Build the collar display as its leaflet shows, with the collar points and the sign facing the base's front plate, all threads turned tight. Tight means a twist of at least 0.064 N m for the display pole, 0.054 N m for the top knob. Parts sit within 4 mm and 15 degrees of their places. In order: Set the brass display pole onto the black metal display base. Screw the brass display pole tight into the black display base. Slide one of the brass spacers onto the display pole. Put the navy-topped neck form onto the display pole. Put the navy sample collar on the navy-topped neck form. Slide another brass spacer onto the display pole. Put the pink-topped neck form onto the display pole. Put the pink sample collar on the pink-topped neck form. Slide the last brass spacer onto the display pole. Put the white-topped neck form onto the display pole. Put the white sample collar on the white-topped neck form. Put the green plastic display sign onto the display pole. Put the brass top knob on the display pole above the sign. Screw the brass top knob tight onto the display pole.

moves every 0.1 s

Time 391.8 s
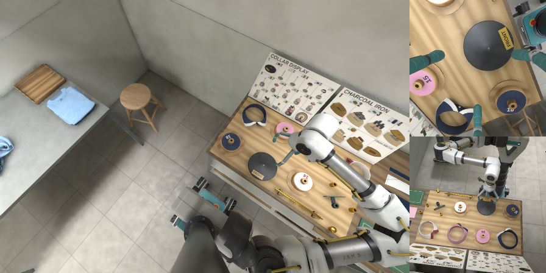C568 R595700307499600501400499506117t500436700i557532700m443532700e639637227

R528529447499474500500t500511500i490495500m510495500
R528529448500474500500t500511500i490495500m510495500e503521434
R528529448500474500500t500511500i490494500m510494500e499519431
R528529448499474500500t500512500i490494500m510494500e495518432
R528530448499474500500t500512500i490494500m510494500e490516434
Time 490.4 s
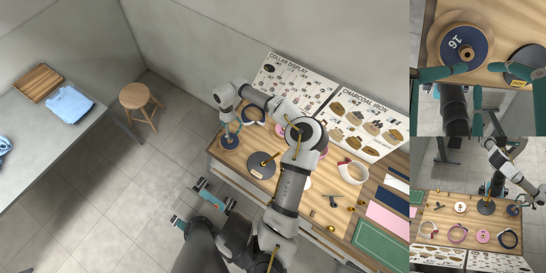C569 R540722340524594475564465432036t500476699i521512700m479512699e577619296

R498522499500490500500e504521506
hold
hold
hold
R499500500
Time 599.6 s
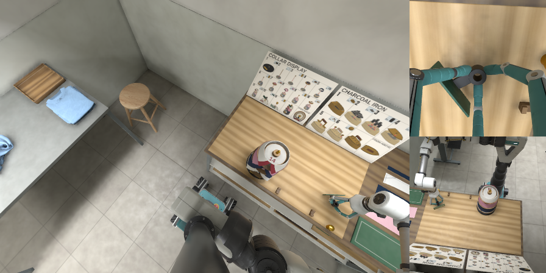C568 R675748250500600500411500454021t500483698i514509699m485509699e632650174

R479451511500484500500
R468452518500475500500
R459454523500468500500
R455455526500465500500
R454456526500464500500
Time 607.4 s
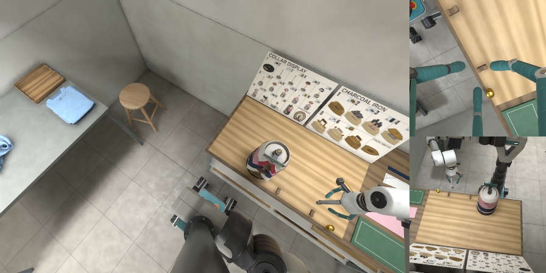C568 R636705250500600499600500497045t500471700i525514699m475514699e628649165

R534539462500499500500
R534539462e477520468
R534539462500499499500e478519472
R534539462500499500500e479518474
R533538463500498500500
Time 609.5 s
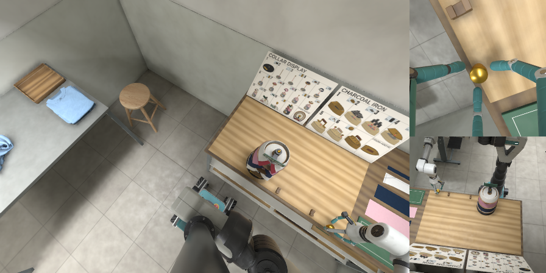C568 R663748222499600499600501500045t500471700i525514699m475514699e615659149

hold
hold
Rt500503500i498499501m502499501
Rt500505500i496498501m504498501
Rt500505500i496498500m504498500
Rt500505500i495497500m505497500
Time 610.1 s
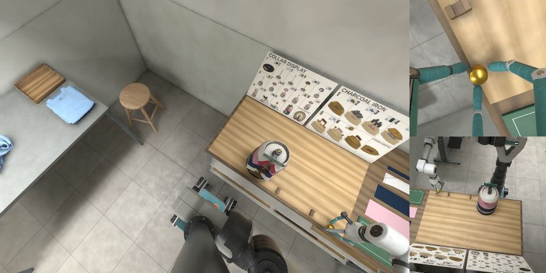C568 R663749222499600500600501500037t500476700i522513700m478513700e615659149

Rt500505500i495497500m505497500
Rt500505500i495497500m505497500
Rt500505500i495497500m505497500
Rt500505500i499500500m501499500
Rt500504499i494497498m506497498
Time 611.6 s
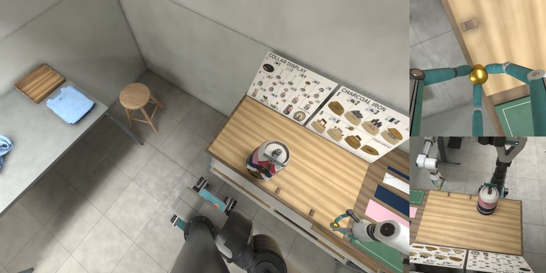C568 R658732228500600501599500510024t500483699i517510699m484509699e614660148

R463457538499480500500
R460458540500479500500
R460459540500478500500
R460459539500478501500
R460459540500478501500
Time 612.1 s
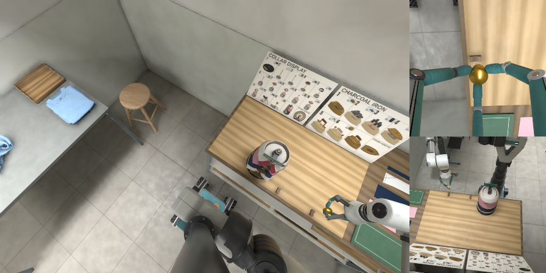C568 R643716243500600500592500538024t500483699i517510699m484509699e622654158

R460459540500479501500
R460459540500479500500m519491493
R460459540500479500500
R460459540500478500500e517475539
R460459540500478501500e515471542
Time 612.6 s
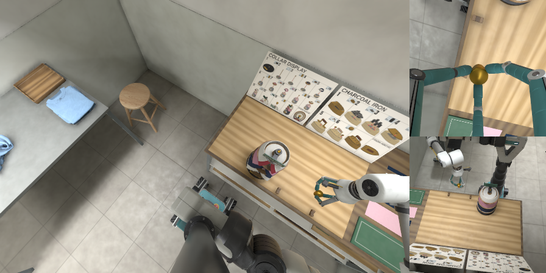C568 R625697262500600500573500568024t500483699i517510699m484510699e632644174

R460459539500479501500e512469543
R460459539500479500500e509468547
R460460539500479500500e506468547
R460459540500478500500
R460459540500478500500
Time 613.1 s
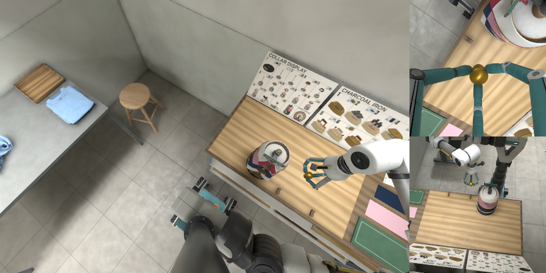C568 R608679279500600499547501588024t500483699i517510699m484510699e636629197

R460459540501478500500
R460462539501479501500
R460465539501480501500t500512496i481490493e490474549
R462474537500481500500e489477545
R464483535500483500500e488481542
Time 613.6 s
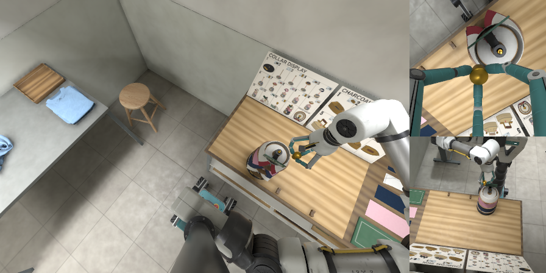C568 R592665296500600499518501598023t500483699i517510699m484510699e633616220

R469492530500485500500
R475497524501489500500
R484500515501493500500
hold
hold
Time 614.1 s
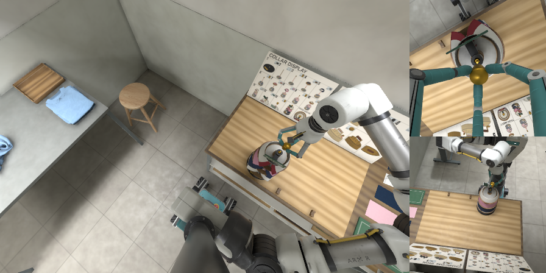C568 R585664304500600499505501600023t500483699i517510699m484510699e630612231

hold
hold
hold
R499508499501500500500
R499517498
R499523497502500500500
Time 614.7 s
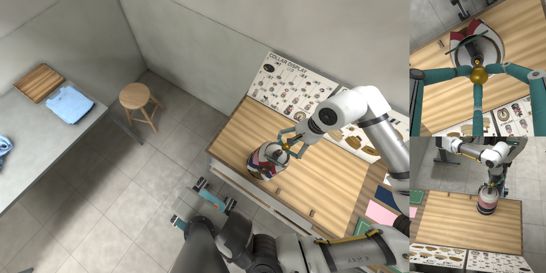C568 R585667304500600500505500600023t500483699i517510699m484510699e631614231

R499522497
R498517498
R498512499
R498509500
R498508500
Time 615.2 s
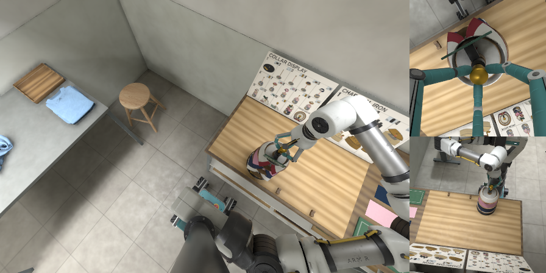C568 R585675303500600502505498600023t500483699i517510699m484510699e633618230

R499507500
R499506500e502502495
hold
hold
hold
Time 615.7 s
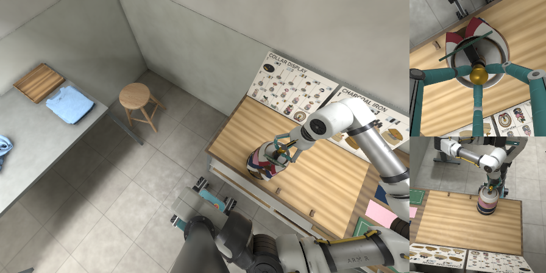C568 R585677304500600502505498600023t500484699i517510699m484510699e633618229

R498501499500523500500t500511497i481490493m518491494
R497501499500545500500t500510497i482491493m517491494e498493495
R497501499500562500500m516492494
R497500500500567500500t500509498i483492494
R497501500500568500500e496488496
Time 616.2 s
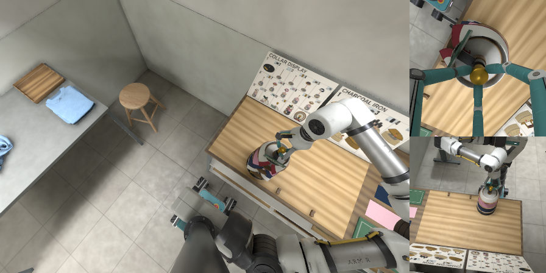C568 R585677304501600502562498579024t500484699i517510699m484510699e632615229

R497501500500569500500m515492495
R497501500500569500500e494485495
R498501500500569500500
R498501500500568500500
R498501500500568500500e494487496
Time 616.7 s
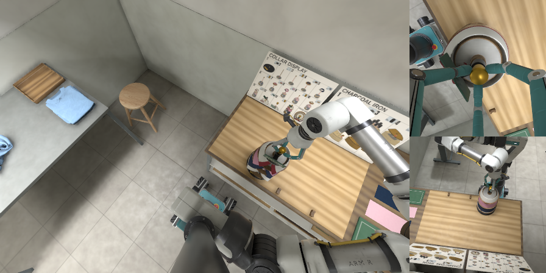C568 R585677304502600500599498489024t500483699i517510699m484510699e629608228

R498501500500568500500
R498501500500569500500e493485495
R498501500500569500500
R498501500500569500500e493486494
R499501500500569500500
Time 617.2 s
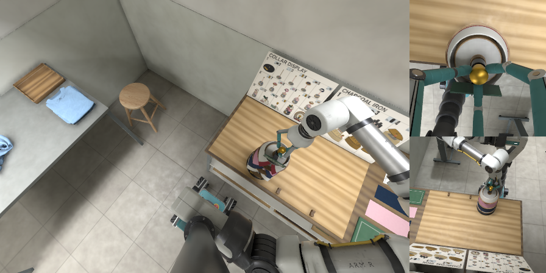C568 R585677304501600499551499414024t500483699i517510699m485510699e626602227

R499501499500569500500e492486493
R499501499500568500500
R499501499500568501500e490485493
R499501499500568501500e496494495
R499501499499569500500
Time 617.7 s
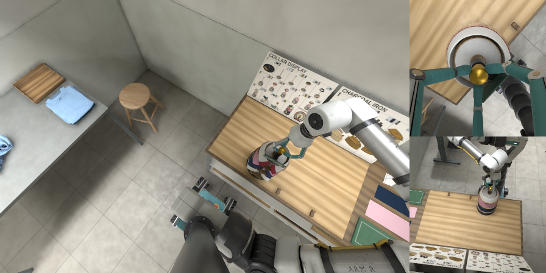C568 R585677304499600499445499416024t500483699i517510699m484509699e622595224

R499501499499569500500e503503497
R498501499499569500500e503503496
R498501499500569500500e506507496
R498501498500569500500
R498501498500568500500e503503495
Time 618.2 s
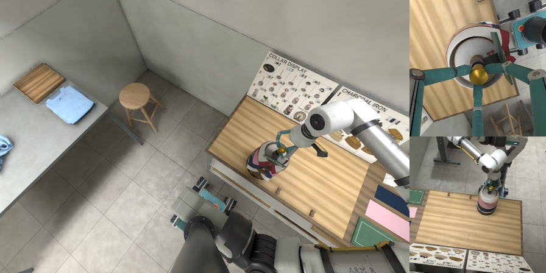C568 R585677304498600500400498504024t500483699i517510699m484509699e622595223

R498501498500565500500
R498501499500546501500
hold
R498501500500508500500
hold
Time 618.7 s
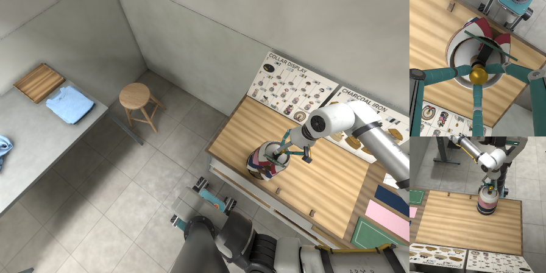C568 R586677304498600501420498560024t500483699i517510699m484509699e621594222

hold
R497500500499500499500t500507498i488494496m511495496
R496499500498496498500t500502499i496498499m504498499
R496499500499477498500t500499500i501500500m499500500
R496499500499455499500t500499500i501501500m499501500
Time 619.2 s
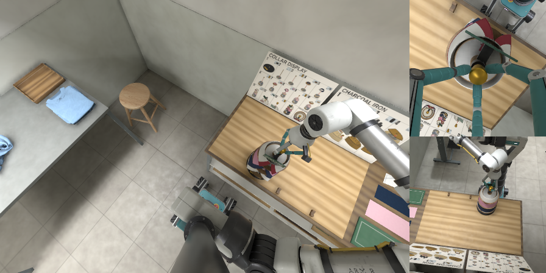C568 R585677304500600500416500554026t500481699i517510699m482509699e621594224

R498499499500439500500t500499500i502501500m499502500
R498500499500433500500t500499500i503502500m499502500e513520502
R498499499500432500500t500495500i504502500m497502500
R498499499500431500500
R499499500500431500500e511518502
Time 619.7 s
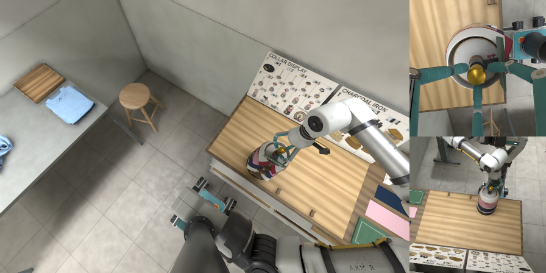C568 R585677304500600500408500461036t500476700i521513699m479512700e626602225

R499499500500431500500
R498499500500432500500
R498499500500432500500e509517502
R498499500501431500500
R499499500501431500500
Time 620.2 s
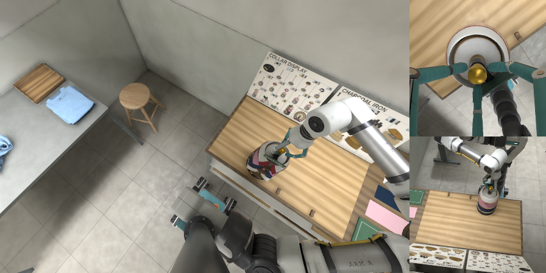C568 R585677304500600500486500401037t500475700i522513699m479512700e629609227

R498499499500431500500e507515501
R498499500500431499500
R498499500500431499500
R498499500500431500500e506515503
R499499500500432500500
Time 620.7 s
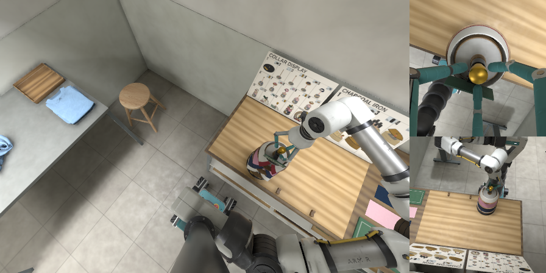C568 R585677304500600500578500438037t500475700i522513699m479512700e632615229

R499499500500432500500
R498499499500432500500e505514502
R498499500500431500500
R499499500500431500500
R499499500500431500500e504513502
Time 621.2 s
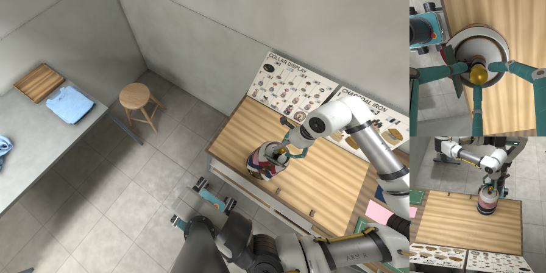C568 R585677304500600500594500535037t500475700i522513699m479512700e634620232

R498499500500431500500
R498499500500431500500
R498499500500431500500e503512503
R499499500500435500500
R498499500500454500500
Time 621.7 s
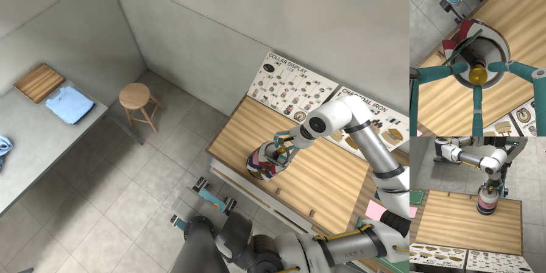C568 R585677304499600500519500598037t500475700i522513699m479512700e634625234

hold
hold
hold
hold
Rt500503500i498499500m503499500
Rt500505500i496498500m505497500
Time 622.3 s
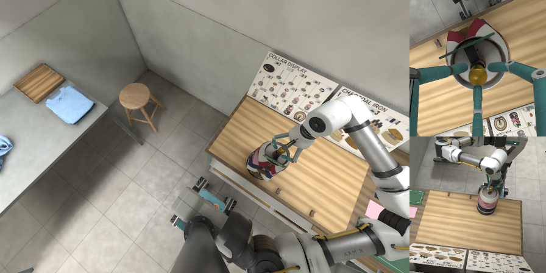C568 R585677304499600499498501600036t500476700i521513699m479512700e635626234

Rt500505500
Rt500505500i496498500m505497500
Rt500505500i496497500m500500499
Rt500501500
Rt500503499i497498499m505497498
Rt500507497i493496497m512493497
R498499499500503499500t500509497i491495497m513492497
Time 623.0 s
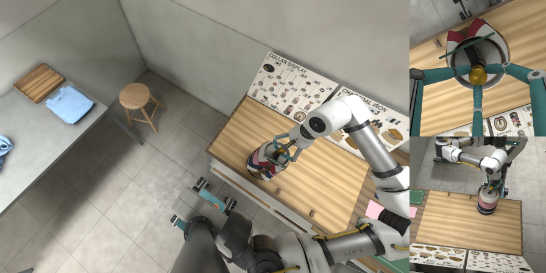C568 R585677304500600499498501600026t500482699i517510699m483510699e635626234

R498499499500522499500i491495497m511493497
R498498499500544500500e500493492
R498498500500560500500
R499499500500566500500
R498499500500568500500i489494496m512492496e499490491
